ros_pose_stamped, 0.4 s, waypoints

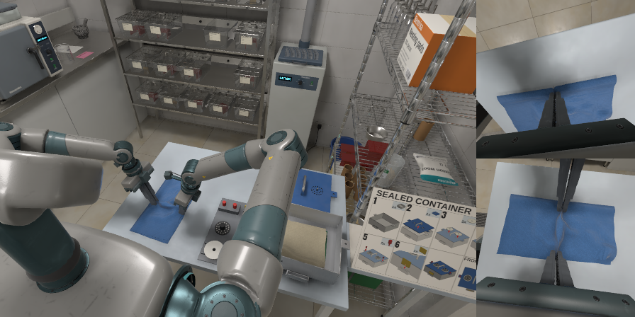R 529 94 17, 2 29 -96, 100 -7 0, 5. L 538 226 18, -2 -30 -95, 100 -8 0, 3. Base. Camera -52 -285 912, 71 19 -68, 27 -96 2
right_pose: {position: {x: 0.5294, y: 0.0938, z: 0.0171}, orientation: {x: -0.724, y: -0.673, z: -0.109, w: 0.101}}
right_gripper: {position: 0.0047}
left_pose: {position: {x: 0.5385, y: 0.2264, z: 0.0176}, orientation: {x: 0.725, y: 0.672, z: -0.110, w: 0.102}}
left_gripper: {position: 0.0029}
base: {forward: 0.0000, left: 0.0000, turn_left: 0.000}

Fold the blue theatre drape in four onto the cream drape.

right_pose: {position: {x: 0.5298, y: 0.0926, z: 0.0495}, orientation: {x: -0.719, y: -0.680, z: -0.105, w: 0.098}}
right_gripper: {position: 0.0041}
left_pose: {position: {x: 0.5370, y: 0.2270, z: 0.0490}, orientation: {x: 0.721, y: 0.677, z: -0.109, w: 0.098}}
left_gripper: {position: 0.0033}
base: {forward: 0.0001, left: -0.0002, turn_left: 0.000}
